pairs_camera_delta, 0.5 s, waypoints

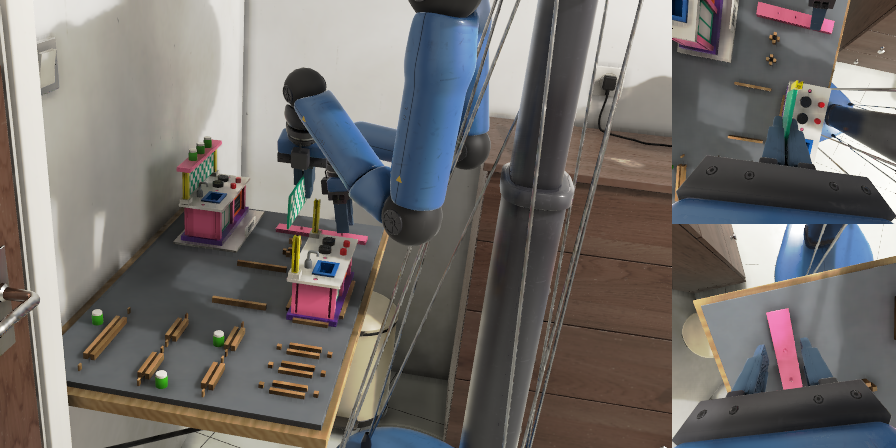R 22 0 1815, 9 95 31, -20 32 -93, 46. L -62 -69 1507, -3 78 63, 98 14 -13, 7. Base. Camera 1536, 7 -91 -40

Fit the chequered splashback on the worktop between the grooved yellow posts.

R: position x=+0 y=+2 z=+1 rotation rx=+0.1 ry=+0.0 rz=+0.0 | L: position x=+15 y=+4 z=+14 rotation rx=+0.2 ry=+0.3 rz=-0.4 grip=-7 | base forward=+0 left=+0 turn_left=+0.0
